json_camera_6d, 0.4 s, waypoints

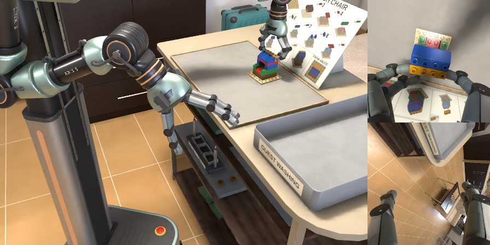R 41 22 765, 63 71 30, 75 -46 -48, 126, tips 0 -75 146, 12 74 147, -12 74 147. L 332 -248 1391, 0 82 57, -58 -46 67, 49, tips 0 36 134, 12 -37 131, -12 -22 128. Base. Camera 712, -3 -81 -59
{"right": {"position": [0.041, 0.022, 0.765], "rotation": [0.200, -0.531, 0.824, 0.747, -0.462, -0.479], "gripper": 0.126, "thumb": [0.000, -0.075, 0.146], "index": [0.012, 0.074, 0.147], "middle": [-0.012, 0.074, 0.147]}, "left": {"position": [0.332, -0.248, 1.391], "rotation": [-0.812, 0.335, -0.478, -0.584, -0.459, 0.669], "gripper": 0.049, "thumb": [0.000, 0.036, 0.134], "index": [0.012, -0.037, 0.131], "middle": [-0.012, -0.022, 0.128]}, "base": [0.000, 0.000, 0.000]}

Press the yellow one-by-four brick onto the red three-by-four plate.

{"right": {"position": [0.041, 0.022, 0.765], "rotation": [0.200, -0.530, 0.824, 0.747, -0.461, -0.478], "gripper": 0.126, "thumb": [0.000, -0.075, 0.146], "index": [0.012, 0.074, 0.147], "middle": [-0.012, 0.074, 0.147]}, "left": {"position": [0.332, -0.251, 1.388], "rotation": [-0.812, 0.334, -0.480, -0.584, -0.459, 0.669], "gripper": 0.034, "thumb": [0.000, 0.024, 0.132], "index": [0.012, -0.021, 0.128], "middle": [-0.012, -0.022, 0.128]}, "base": [0.000, 0.000, 0.000]}
